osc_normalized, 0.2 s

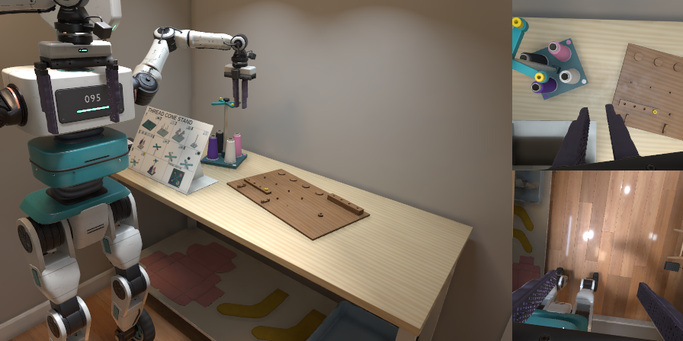R 410 -162 457, 0 0 -100, 0 -100 0, 128. L 147 665 327, 0 10 -100, 98 17 2, 27. Base. Camera 1185 -557 701, -56 73 -39, 78 63 6

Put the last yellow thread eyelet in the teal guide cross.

[0.000, 0.000, 0.000, 0.000, 0.000, 0.000, -1.00, 0.260, -0.113, -0.206, 0.037, 0.007, -0.132, 0.58, 0.000, 0.000, 0.000]
